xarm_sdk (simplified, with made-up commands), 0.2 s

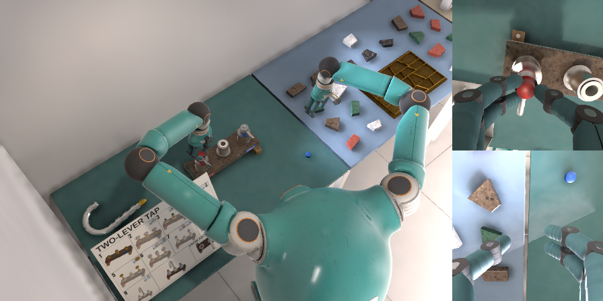R 540 -218 152, 1 0 -100, -46 89 -1, 39, tips 0 -28 146, 12 27 147, -12 28 147. L 461 253 156, 0 0 -100, 51 -86 0, 12, tips 0 15 145, 12 -14 147, -12 -14 146. Base. Camera -382 400 1545, 51 -14 -85, -26 -97 1
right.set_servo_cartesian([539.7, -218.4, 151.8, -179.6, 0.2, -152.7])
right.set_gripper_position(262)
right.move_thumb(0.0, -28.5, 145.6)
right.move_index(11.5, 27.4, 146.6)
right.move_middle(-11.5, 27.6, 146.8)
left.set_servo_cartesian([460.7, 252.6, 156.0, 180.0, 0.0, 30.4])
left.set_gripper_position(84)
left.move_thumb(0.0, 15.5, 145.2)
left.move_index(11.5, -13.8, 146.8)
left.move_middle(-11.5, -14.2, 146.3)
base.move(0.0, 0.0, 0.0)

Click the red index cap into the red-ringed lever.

right.set_servo_cartesian([539.7, -218.1, 151.9, -179.6, 0.2, -152.7])
right.move_thumb(0.0, -27.7, 144.8)
right.move_index(11.5, 27.7, 146.5)
right.move_middle(-11.5, 27.7, 146.9)
left.set_servo_cartesian([460.7, 252.7, 155.5, 179.9, 0.0, 30.4])
left.set_gripper_position(100)
left.move_thumb(0.0, 17.0, 145.2)
left.move_index(11.5, -16.4, 146.8)
left.move_middle(-11.5, -16.2, 146.2)
base.move(-0.1, 0.1, 0.0)
